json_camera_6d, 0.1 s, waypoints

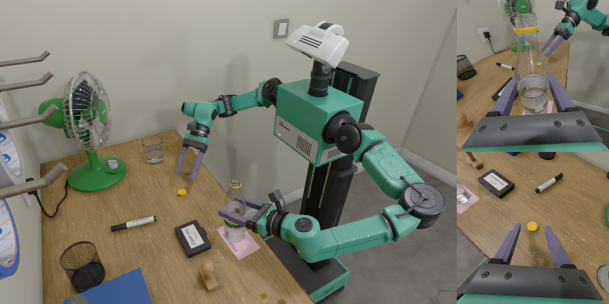R -149 75 1003, -31 94 -12, -90 -25 36, 52. L 5 154 818, -77 -16 62, 61 -45 65, 57. Camera 701, 0 -82 -57
{"right": {"position": [-0.149, 0.075, 1.003], "rotation": [-0.309, -0.219, -0.926, -0.900, -0.248, 0.359], "gripper": 0.052}, "left": {"position": [0.005, 0.154, 0.818], "rotation": [-0.169, -0.880, -0.444, 0.614, -0.447, 0.651], "gripper": 0.057}}

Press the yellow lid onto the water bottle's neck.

{"right": {"position": [-0.157, 0.110, 1.008], "rotation": [-0.307, -0.225, -0.925, -0.900, -0.249, 0.359], "gripper": 0.052}, "left": {"position": [0.004, 0.153, 0.819], "rotation": [-0.161, -0.887, -0.433, 0.613, -0.434, 0.660], "gripper": 0.053}}
